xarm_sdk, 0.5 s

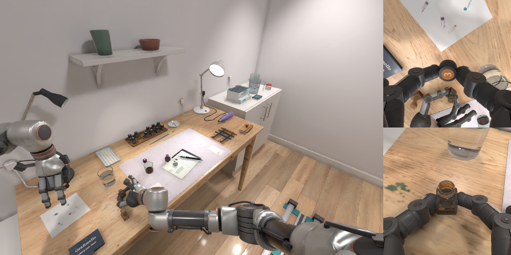R 690 41 771, 71 54 -45, 66 -74 14, 17, tips 0 -19 144, 23 78 145, 0 16 146, -23 78 145. L 706 217 914, 0 -1 -100, 98 -22 0, 15, tips 0 18 144, 23 -78 145, 0 -15 146, -23 -78 145. Base. Camera 131 -38 1423, 76 -36 -53, -43 -90 0
right.set_servo_cartesian([689.9, 40.8, 770.6, 162.3, -61.8, 57.5])
right.set_gripper_position(116)
right.move_thumb(0.0, -18.7, 144.3)
right.move_index(23.0, 78.1, 145.3)
right.move_middle(0.0, 16.2, 145.5)
right.move_ring(-23.0, 78.3, 145.1)
left.set_servo_cartesian([706.1, 216.5, 913.7, 179.7, 0.2, 77.6])
left.set_gripper_position(101)
left.move_thumb(0.0, 18.0, 143.8)
left.move_index(23.0, -78.0, 145.2)
left.move_middle(0.0, -14.7, 145.8)
left.move_ring(-23.0, -77.7, 144.9)
base.move(0.0, 0.0, 0.0)

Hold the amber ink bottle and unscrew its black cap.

right.set_servo_cartesian([690.0, 40.7, 770.1, 162.5, -61.8, 57.2])
right.set_gripper_position(155)
right.move_thumb(0.0, -22.2, 144.2)
right.move_index(23.0, 77.7, 145.4)
right.move_middle(0.0, 19.2, 145.7)
right.move_ring(-23.0, 77.7, 145.4)
left.set_servo_cartesian([706.8, 220.0, 914.4, 179.8, 0.2, 77.8])
left.set_gripper_position(1)
left.move_thumb(0.0, -2.9, 134.8)
left.move_index(23.0, -78.0, 145.3)
left.move_middle(0.0, 16.9, 128.3)
left.move_ring(-23.0, -78.1, 144.7)
base.move(0.0, 0.1, 0.0)
